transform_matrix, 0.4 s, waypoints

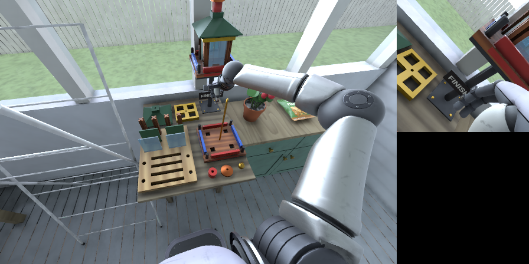R 615 -234 1027, 1 5 -100, 99 -12 1, 33, tips 13 17 105, 20 62 106, 6 62 106, -8 34 55. Base. Head -15 51. Camera 125 -22 1441, 61 -17 -78, -27 -96 0
matrix: 0.117 0.993 0.015 0.615 0.992 -0.118 0.052 -0.234 0.053 0.008 -0.999 1.027; gripper: 0.033; thumb: 0.013 0.017 0.105; index: 0.020 0.062 0.106; middle: 0.006 0.062 0.106; ring: -0.008 0.034 0.055
base: 0.000 0.000 0.000
head: -0.269 0.890

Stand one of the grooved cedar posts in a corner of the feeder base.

matrix: 0.075 0.997 0.021 0.645 0.964 -0.078 0.255 -0.081 0.256 0.001 -0.967 0.980; gripper: 0.032; thumb: 0.013 0.017 0.104; middle: 0.006 0.062 0.105
